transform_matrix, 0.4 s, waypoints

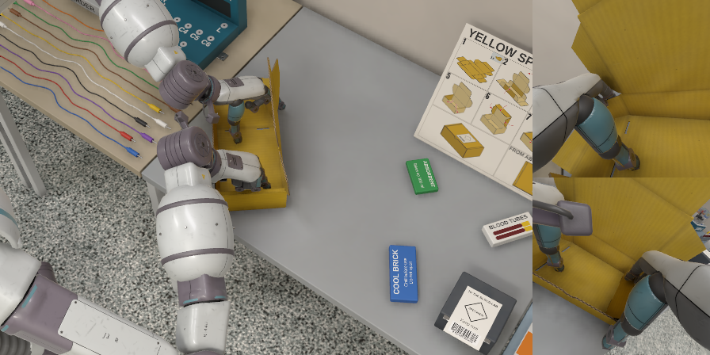R 606 -49 58, -5 12 -99, 97 -25 -8, 84, tips 22 -13 151, 21 128 153, 8 55 93. L 732 121 35, 25 -14 -96, -95 -25 -21, 79, tips 22 11 151, 22 -123 155, 9 -54 93. Base. Camera 326 -899 1483, 21 50 -84, 92 -39 0
right matrix: 0.256 0.966 -0.050 0.606 0.961 -0.248 0.124 -0.049 0.107 -0.079 -0.991 0.058; gripper: 0.084; thumb: 0.022 -0.013 0.151; index: 0.021 0.128 0.153; middle: 0.008 0.055 0.093
left matrix: 0.210 -0.946 0.247 0.732 -0.958 -0.250 -0.143 0.121 0.197 -0.206 -0.958 0.035; gripper: 0.079; thumb: 0.022 0.011 0.151; index: 0.022 -0.123 0.155; middle: 0.009 -0.054 0.093
base: 0.000 0.000 0.000

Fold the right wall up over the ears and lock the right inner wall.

right matrix: 0.289 0.954 -0.077 0.604 0.949 -0.275 0.153 -0.054 0.124 -0.118 -0.985 0.044; gripper: 0.085; thumb: 0.021 -0.013 0.152; index: 0.021 0.136 0.149; middle: 0.010 0.054 0.092
left matrix: 0.223 -0.935 0.276 0.735 -0.954 -0.267 -0.134 0.123 0.199 -0.234 -0.952 0.016; gripper: 0.064; thumb: 0.026 0.008 0.151; index: 0.020 -0.114 0.157; middle: 0.009 -0.057 0.095
